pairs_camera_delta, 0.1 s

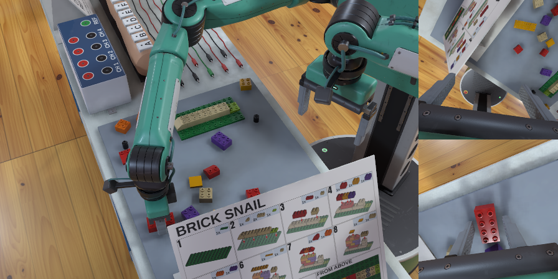R -115 188 1153, 4 66 75, -23 -72 65, 49. L 225 -32 911, 3 66 75, -75 -48 45, 110. Base. Camera 1020, -3 -66 -75

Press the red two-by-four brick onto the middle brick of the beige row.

R: position x=+0 y=+0 z=+1 rotation rx=-0.1 ry=+0.0 rz=+0.0 | L: position x=+0 y=+0 z=+0 | base forward=+0 left=+0 turn_left=+0.0
